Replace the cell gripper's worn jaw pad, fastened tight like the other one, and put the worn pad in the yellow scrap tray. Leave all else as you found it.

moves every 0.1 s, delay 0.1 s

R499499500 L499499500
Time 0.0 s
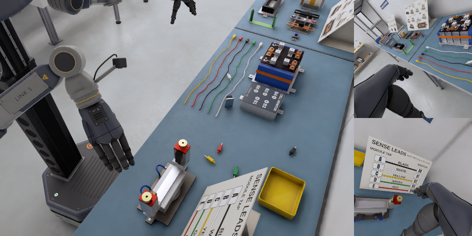C550 R462645350506600504553500415096t515488623i521606624m504606625r487607622l472604602e382624333 L506667540508600498416506446096t515512623i521394624m504394625r487393622l472396602e421654566

hold
Ri501500500r500489501l500498501
R498500500i502500500m501500500r500458494l502476507
Rm502500500r502436467l506446496
Rm502500500r503448447l507439468
Ri501500500r502476456l504462454
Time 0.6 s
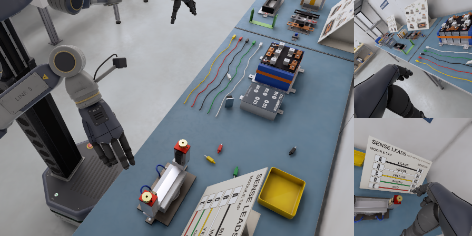C550 R462646350506600504553500415096t515488623i523605624m505606625r488563614l474578609e382624333 L506667540508600498416506446096t515512623i521394624m504394625r487393622l472396602e421654566

Rl502488463
Rl500500483
Rr500501495l501500494
Rr500501496 B502502498
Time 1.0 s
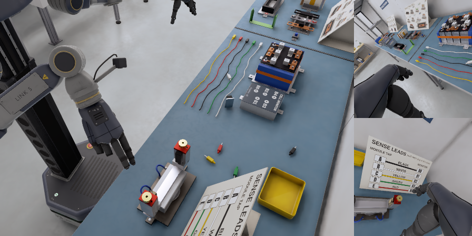C550 R462646350506600504553500415096t515488623i524605624m506606625r490539570l479539562e382624333 L506667540508600498416506446096t515512623i521394624m504394625r487393622l472396602e421654566

B509508494
B517515489
B525523484
B533529480
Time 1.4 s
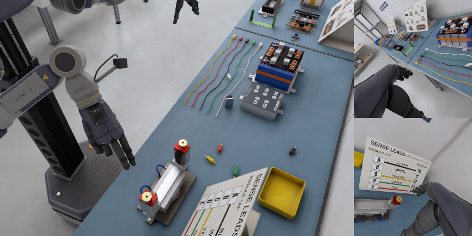C550 R463645349507600504551500414096t515488623i524605624m506606625r490540567l479539559e385624334 L511666539509600498415506447096t515512623i521394624m504394625r487393622l472396602e428654567

B539534476
B543538472
B546540470
B548541469
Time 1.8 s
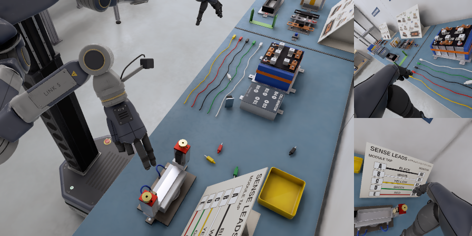C550 R478646350507600503545500411096t515488623i524605624m506606625r490540567l479539559e396624340 L539667535508600497412506454096t515512623i521394624m504394625r487393622l472396602e457654569

B548542470
B547541471
B544537472
B539533475
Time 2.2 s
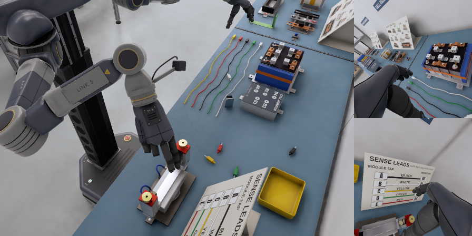C550 R494646348507600502536500407096t515488623i524605624m506606625r490540567l479539559e412624346 L572667527508600497408506462096t515512623i521394624m504394625r487393622l472396602e493654568

B532529479
L495497499 B525523483
B518516488
B509508494
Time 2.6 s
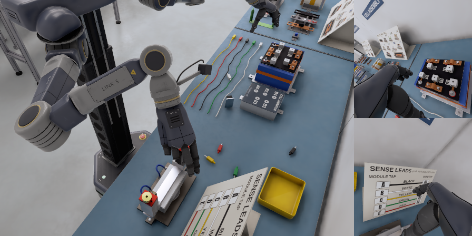C550 R505646346507600502530500405096t515488623i524605624m506606625r490540567l479539559e422624349 L595667519507600496405506469096t515512623i521394624m504394625r487393622l472396602e519654566

hold
hold
hold
hold
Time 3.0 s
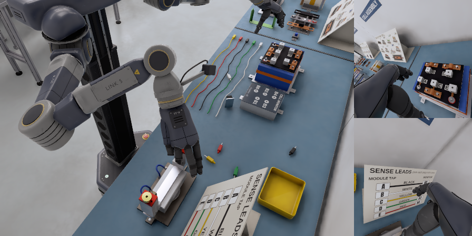C550 R505645346507600502529500404096t515488623i524605624m506606625r490540567l479539559e424624350 L597667518507600496405506469096t515512623i521394624m504394625r487393622l472396602e523654565

hold
hold
hold
hold
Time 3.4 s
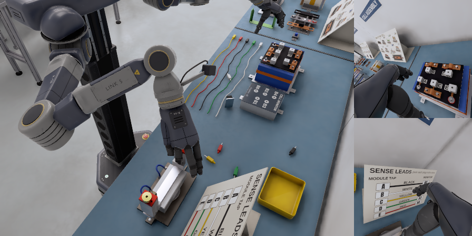C550 R506646346507600502529500404096t515488623i524605624m506606625r490540567l479539559e424624350 L598667517507600496405506469096t515512623i521394624m504394625r487393622l472396602e523654565

hold
hold
R498500499
R493502497498501500500
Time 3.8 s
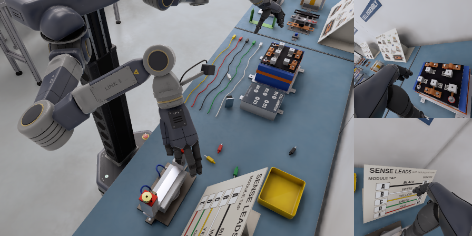C550 R506645346507600502529500404096t515488623i524605624m506606625r490540567l479539559e424624350 L597667518507600496405506469096t515512623i521394624m504394625r487393622l472396602e523654565

R484506492495502499500
R473509488493503498500e470507500
R464511487491503497500e461507502 Le501500499
R459512489490503497500e455510505
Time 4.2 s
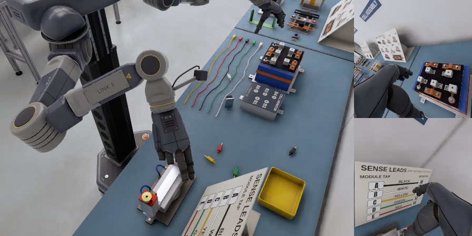C550 R499648342508600495526493404096t515488623i524605624m506606625r490540567l479539559e416626350 L598667518507600496405506469096t515512623i521394624m504394625r487393622l472396602e523654565

R458513494491503497500e456510509
R461511499492503496500e457509512
R466509504492502496500e460510513
R473507506494501497500e468508512
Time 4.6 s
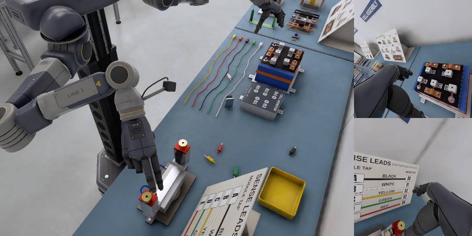C550 R482653338513597480521478405096t515488623i524605624m506606625r490540567l479539559e396630353 L597667517507600496405506469096t515512623i521394624m504394625r487393622l472396602e523654565

R481504505497500498500
R490501503
R497500502499500500500
R499500501
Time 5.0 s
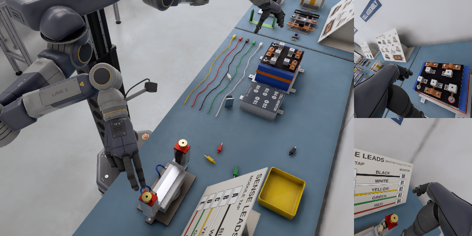C550 R474655340517595474519471406096t515488623i524605624m506606625r490540567l479539559e386633358 L597667518507600496405506469096t515512623i521394624m504394625r487393622l472396602e523654565

hold
hold
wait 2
R498499500
hold
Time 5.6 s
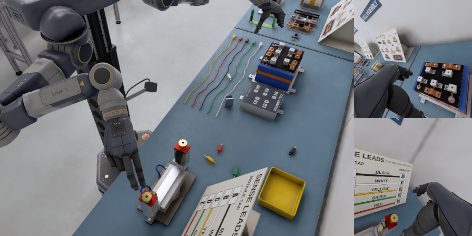C550 R473655340517595474519471406096t515488623i524605624m506606625r490540567l479539559e386633358 L598667518507600496405506469096t515512623i521394624m504394625r487393622l472396602e523654565

hold
hold
R499499501e507515500
Re513534501
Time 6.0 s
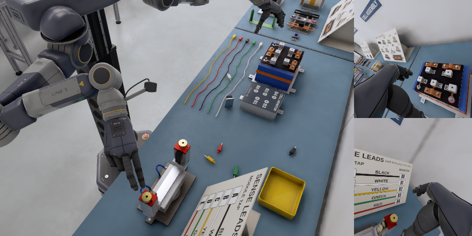C550 R473655340517595474519471406096t515488623i524605624m506606625r490540567l479539559e385633358 L598667518507600496405506469096t515512623i521394624m504394625r487393622l472396602e523654565

Re518542503
Re519542504
Re521539506
Re523537508
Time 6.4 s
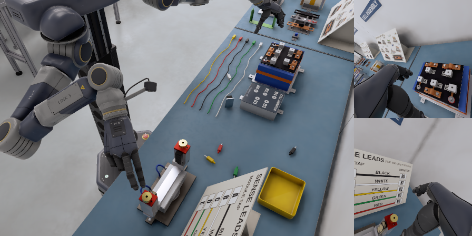C550 R473655340517595474519471406096t515488623i524605624m506606625r490540567l479539559e392650359 L598667517507600496405506469096t515512623i521394624m504394625r487393622l472396602e523654565

Re524534510
Re525532512
Re526529513
Re526527514
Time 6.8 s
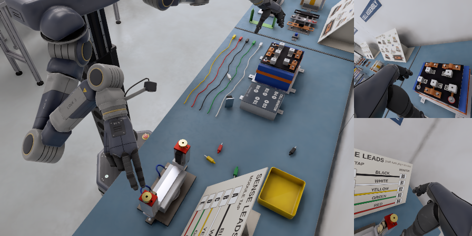C550 R473655340517595474519471406096t515488623i524605624m506606625r490540567l479539559e402666364 L598667518507600496405506469096t515512623i521394624m504394625r487393622l472396602e523654565

Re527524515
Re527521515
Re526519516
Re526517516
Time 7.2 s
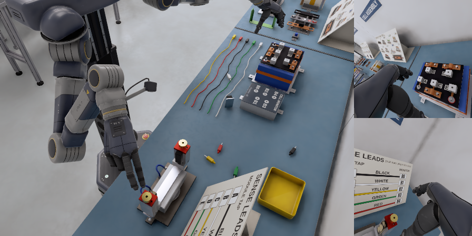C550 R473655340517595474519471406096t515488623i524605624m506606625r490540567l479539559e414677370 L598667518507600496405506469096t515512623i521394624m504394625r487393622l472396602e523654565

Re526514516
Re525512517
Re525510517
Re524509517
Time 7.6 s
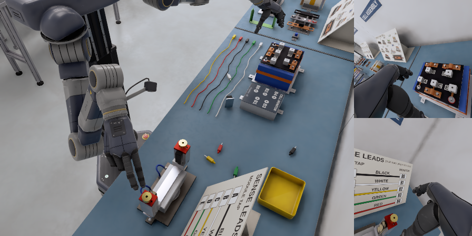C550 R473655340517595474519471406096t515488623i524605624m506606625r490540567l479539559e425684378 L598667518507600496405506469096t515512623i521394624m504394625r487393622l472396602e523654565

Re524507517
Re523506517
Re523504517
Re522503517
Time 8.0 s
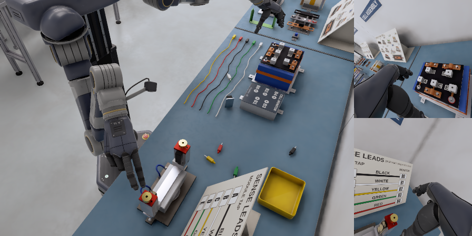C550 R473655340517595474519471406096t515488623i524605624m506606625r490540567l479539559e436687385 L598667518507600496405506469096t515512623i521394624m504394625r487393622l472396602e523654565

Re522502517
Re522500517
Re522499517
Re522498518
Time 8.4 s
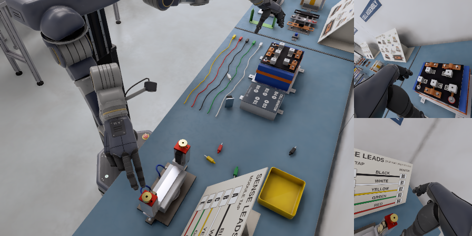C550 R473655340517595474520471406096t515488623i524605624m506606625r490540567l479539559e446688393 L598667518507600496405506469096t515512623i521394624m504394625r487393622l472396602e523654565

Rt500501500i500499500m500499500e522497518
R499501499500504500500t500509501i500488501m500491500e516497515
R499503499502509500500t500512501i500485501m500488500e508498509
R500505497504518499500t500514501i500487500m500488500
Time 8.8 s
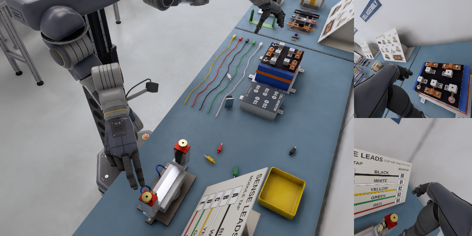C550 R473656340516595474515472405091t515493624i524598625m506601625r490540567l479539559e454687401 L598667518507600496405506469096t515512623i521394624m504394625r487393622l472396602e523654565

R502509495505527498500t500511500i500488500m500488500e511497509
R503511495506532498500t500512500i500488500m500488500e516494511
R503512494506534498500t500513500i500487500m500488500e523489513
R503512494507534498500t500513500i500490500m500488500e529483516
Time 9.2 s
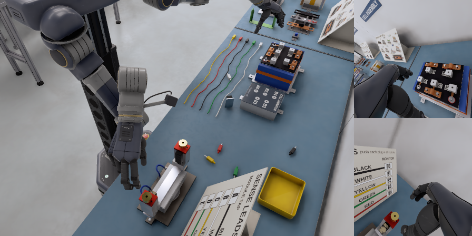C550 R474660338508597477474480406060t515508624i524581625m506586625r490540567l479539559e459685404 L598667518507600496405506469096t515512623i521394624m504394625r487393622l472396602e523654565

R503512495507534498500t500510500i500495500m500490500e532478516
R502511494507534498500t500502500i500497500m500495500e532473513
R501512494507534498500t500502500m500497500e531468509
R501512494506535498500t500503499i500497499m500498499r500500499e530464504
